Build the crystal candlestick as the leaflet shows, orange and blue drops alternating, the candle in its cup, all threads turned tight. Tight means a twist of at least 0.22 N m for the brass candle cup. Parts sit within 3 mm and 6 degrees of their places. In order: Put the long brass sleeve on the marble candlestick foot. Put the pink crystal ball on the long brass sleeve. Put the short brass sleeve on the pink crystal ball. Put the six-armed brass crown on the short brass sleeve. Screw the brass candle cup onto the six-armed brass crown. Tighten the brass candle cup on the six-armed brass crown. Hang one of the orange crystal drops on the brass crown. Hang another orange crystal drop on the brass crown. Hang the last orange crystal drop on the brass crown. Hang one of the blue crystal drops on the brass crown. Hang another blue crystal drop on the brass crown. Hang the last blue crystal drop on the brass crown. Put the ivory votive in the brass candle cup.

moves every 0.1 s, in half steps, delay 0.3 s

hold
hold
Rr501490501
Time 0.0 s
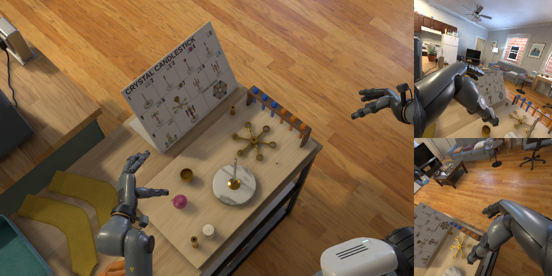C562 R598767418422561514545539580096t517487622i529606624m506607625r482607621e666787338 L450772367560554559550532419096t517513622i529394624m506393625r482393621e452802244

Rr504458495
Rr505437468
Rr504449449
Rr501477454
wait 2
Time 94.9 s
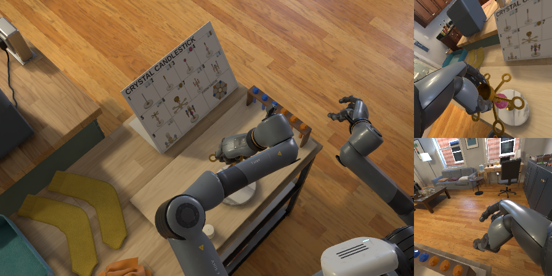C562 R593804437452572550572500570029t517515624i526578625m506543574r487541566e650810333 L508791390501600500600499497040t516483623i526427625m506427625r487460561e474725321

L499498497500502500500
L498498499500528500500t502485498r500499499
L498498499500560500500
L498498499502586501500e447486454
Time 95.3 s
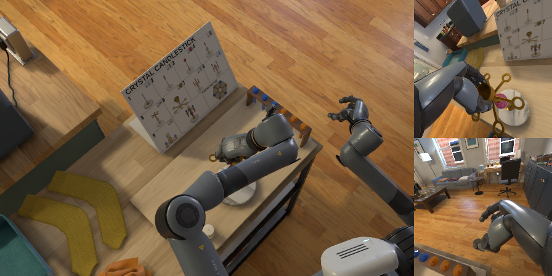C562 R593804437452572550572500570029t517515624i526578625m506543574r487541566e650810333 L508791390501600500600499497040t516483624i526427625m506427625r487459558e474725321

L498498499502602501500
L498498499503612499500e427498432
L500498500501612498500
L501498498503612499500
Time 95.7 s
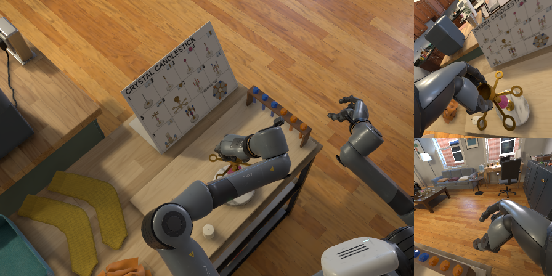C562 R593804437451572550572500570029t517515624i526578625m506543574r487541566e650810333 L508791390500600499588499452040t517483624i526427625m506427625r487458557e467723316

L501496498503612499500e447518436
L501496498503602499500
L501496498503594499500t499486497r500499499e479500464
L500494500503588497500
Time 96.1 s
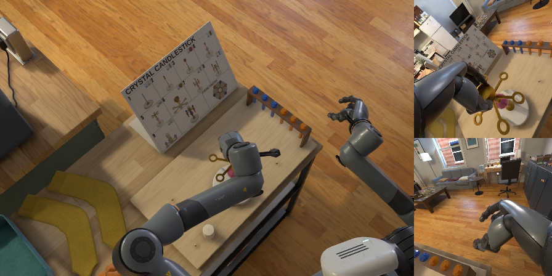C562 R592804437452572550572500570029t517515624i526578625m506543574r487541566e650810333 L508792390500600498524498403040t518483624i526426625m506426625r487458557e453725302

L500494500505582498500
L499494502504580500500
L499494502502584501500e490576526
L499494502500590500500e498596540
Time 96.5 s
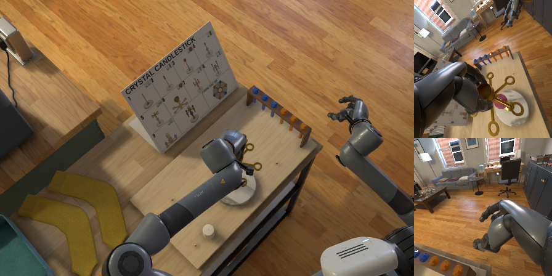C562 R592804437452572550572500570029t517515624i526578625m506543574r487541566e650810334 L508792390499600498457498410040t517482623i526426625m506426625r486457556e448726295

L499494502501596498500
L500494500503604499500
L500494500503604499500
L502496501500594500500e562512570
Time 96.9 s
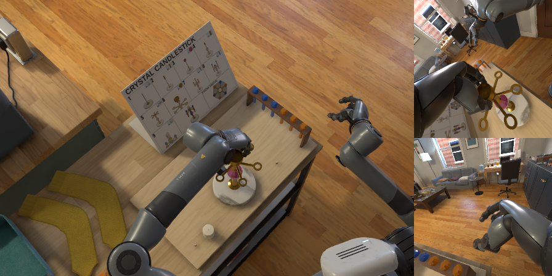C562 R592804437452572550572500570029t517515624i526578625m506543574r487541566e650811334 L508792390498600500408498461040t517482623i526425625m506426625r486457556e447743302

L502494501500574500500t500492499i500506499m500504499
L502494501500542500500t500499500i500501500m500501500
L503494499500506500500t500501500i500499500m500499500
L500494500500464500500t500501500i500498500m500498500
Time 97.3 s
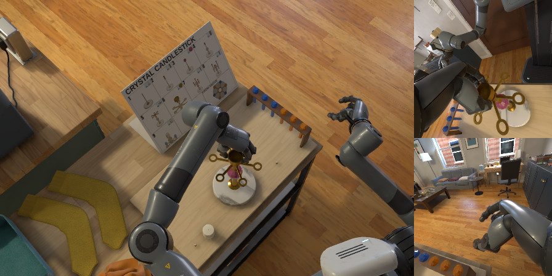C562 R592804437452572550572500570029t517515624i526578625m506543574r487541566e650810334 L508792390499600501402499522040t517482623i526425625m506426625r486457556e456748313

L500496500498430499500t500501500i500498500m500497500
L498500499498406499500t500502500i500497500m500497500e442480433
L501500498499396497500t500503500m500497500
L501498498501396498500t500501500i500497500r500500501e456454428
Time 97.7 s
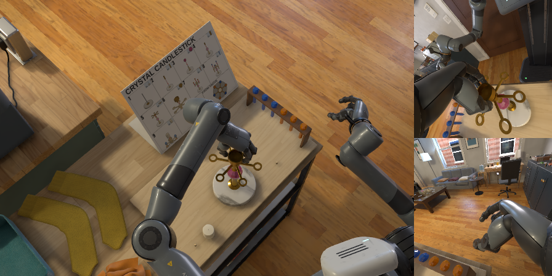C562 R592804437452572550572500570029t517515624i526578625m506543574r487541566e650810334 L508791390499600501401499515044t517484623i526423625m506424625r486457556e457748315

L503500499501402498500i500499500r500501503e477436442
L502500501501410498500t500499500r500502506
L500500500499414497500m500500499r500503507
L501500498499414497500i500501499r500501506e506458485
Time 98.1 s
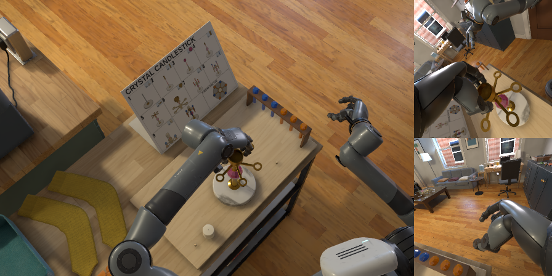C562 R592804437452572550572500570029t517515624i526578625m506543574r487541566e650810333 L508791390498600499417498444049t517486623i527420625m506421625r486457556e447742301

L501502498500414500500r500500504
L500502500500412500500r500500503
L500502500499402502500e525484535
L499502502497394501500
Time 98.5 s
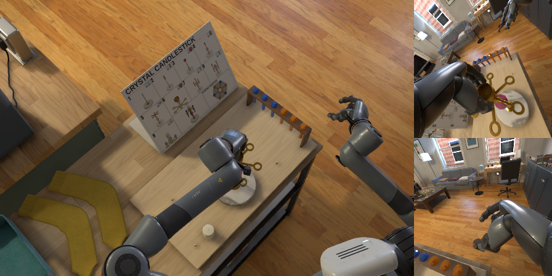C562 R592804437452572550572500570029t517515624i526578625m506543574r487541566e650810334 L508791390500600498468498405048t517485623i526421625m506421624r487460564e446730294

L499502502497390501500e555480565
L499500502499390502500
L500498500499388504500
L500500500497390503500e579498570
